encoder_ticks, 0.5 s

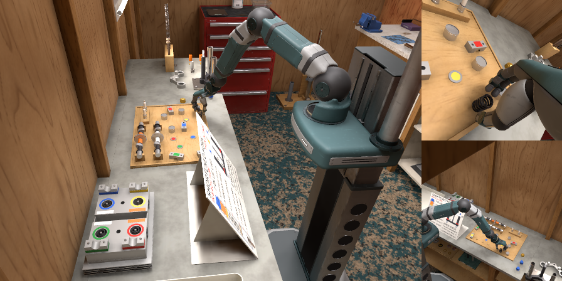R joints 54 62 89 -8 0, 448 -506 50, 0 0 -100, 59 -81 0, 39, tips 15 20 124, 24 74 125, 7 74 125. Torso joints 759. Base. Camera 533 873 846, -8 -81 -58, -100 9 2
2661,2753,3056,1962,2050,39,15,20,124,24,74,125,7,74,125,759,0,0,2048

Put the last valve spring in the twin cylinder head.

2661,2754,3055,1963,2050,27,15,26,124,24,67,125,7,66,125,759,0,0,2048
